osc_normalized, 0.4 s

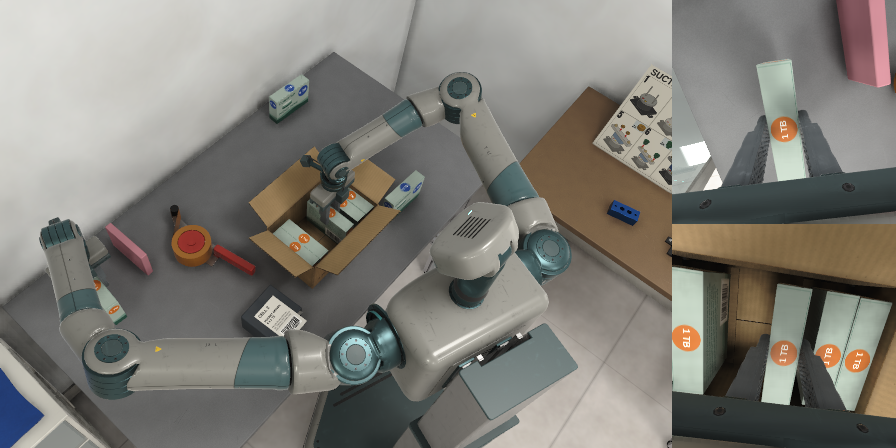R 535 2 108, 1 -3 -100, 35 -94 4, 35. L 587 639 147, 2 -3 -100, 25 -97 4, 35. Base. Camera -206 537 1574, 41 -31 -86, -48 -87 8

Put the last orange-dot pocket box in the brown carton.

[0.000, 0.002, -0.017, -0.002, 0.005, -0.001, 0.22, -0.150, -0.522, 0.275, -0.062, -0.020, 0.051, 0.62, 0.000, 0.000, 0.000]
